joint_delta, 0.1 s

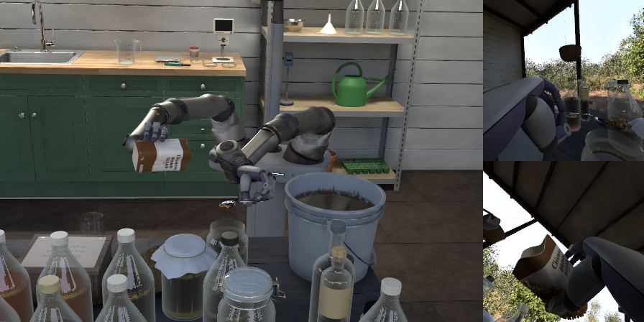R joints 3 71 34 131 52 -158, 852 -83 318, 92 38 -11, 4 17 98, 78, tips 18 1 137, 27 97 139, 6 93 138, -16 96 134. L joints -12 77 41 -111 66 146, 853 215 209, 74 28 -62, -14 -82 -55, 0, tips 18 -41 112, 24 -58 113, 5 -37 101, -11 -28 77. Camera 2185 616 856, -89 -30 -35, -33 94 3

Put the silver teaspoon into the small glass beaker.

R500500499499500501484t499517500i500496500m500492499r500499500 L506536425510483461500t500500499i500501499m500499503r500500501
